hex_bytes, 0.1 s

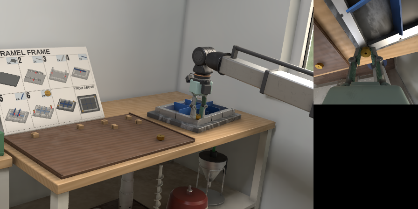R 202 455 1598, 0 100 0, 89 0 46, 27. Base. Camera 521, 2 26 97, 100 -9 0

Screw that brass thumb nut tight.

800800800800800800FFF800800800
